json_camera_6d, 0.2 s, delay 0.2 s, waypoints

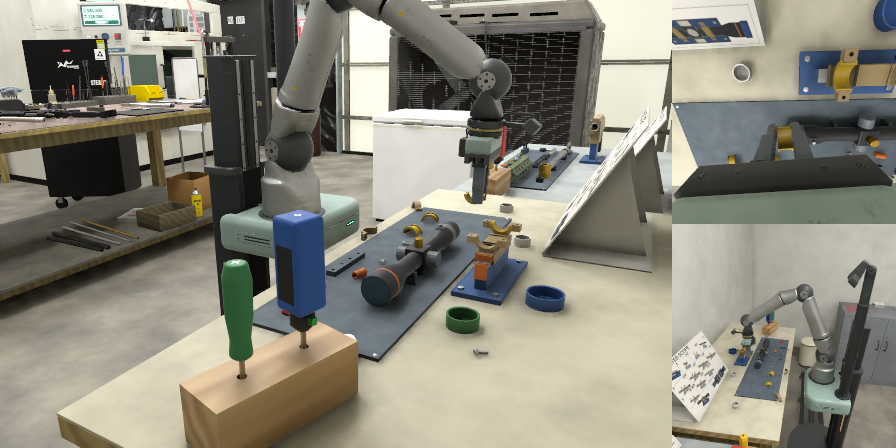R 286 -56 1070, -1 95 31, -45 27 -85, 21. Base. Camera 378, -2 -96 -30
{"arm": {"position": [0.286, -0.056, 1.070], "rotation": [0.892, 0.146, -0.427, -0.451, 0.274, -0.849], "gripper": 0.021}, "base": [0.000, 0.000, 0.000]}

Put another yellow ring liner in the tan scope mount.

{"arm": {"position": [0.271, -0.034, 0.956], "rotation": [0.908, 0.130, -0.398, -0.419, 0.279, -0.864], "gripper": 0.000}, "base": [0.000, 0.000, 0.000]}
